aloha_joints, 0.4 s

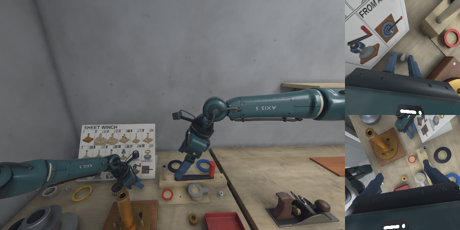R joints 137 53 -126 119 -60 57 -10, 416 -152 265, 19 39 -90, 90 -44 0, 110. L joints 93 10 -128 62 -42 35 -46, 584 -1 20, 14 -48 -86, -95 -30 2, 29. Torso joints 432. Base. Head -18 19. Camera 118 -28 542, 90 -28 -33, -30 -95 0
[1.619, 0.181, -2.239, 1.089, -0.726, 0.603, -0.802, 0.27, 2.399, 0.931, -2.192, 2.082, -1.048, 0.990, -0.172, 1.00, 0.432, 0.000, 0.000, 0.000, -0.306, 0.340]

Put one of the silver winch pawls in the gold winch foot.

[1.619, 0.181, -2.239, 1.089, -0.726, 0.603, -0.802, 0.00, 2.399, 0.931, -2.192, 2.081, -1.047, 0.990, -0.173, 1.00, 0.432, 0.000, 0.000, 0.000, -0.306, 0.340]
